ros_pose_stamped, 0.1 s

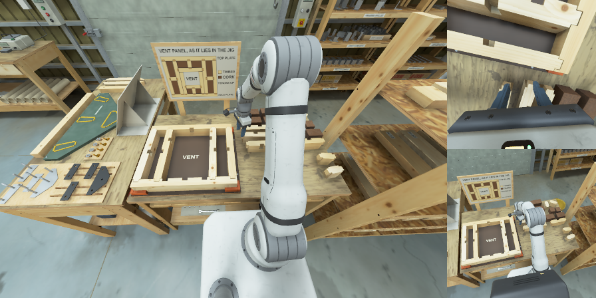R 584 31 125, 0 1 -100, 95 30 0, 48. Base. Head -2 52. Camera -1 148 718, 62 -2 -79, -4 -100 0
pose: {position: {x: 0.5845, y: 0.0309, z: 0.1248}, orientation: {x: -0.591, y: -0.807, z: -0.001, w: 0.003}}
gripper: {position: 0.0483}
base: {forward: 0.0000, left: 0.0000, turn_left: 0.000}
head: {pan: -0.037, tilt: 0.907}

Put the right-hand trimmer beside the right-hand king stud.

pose: {position: {x: 0.5959, y: -0.0240, z: 0.1235}, orientation: {x: -0.646, y: -0.763, z: -0.002, w: 0.000}}
base: {forward: -0.0001, left: 0.0000, turn_left: 0.000}
head: {pan: -0.036, tilt: 0.905}
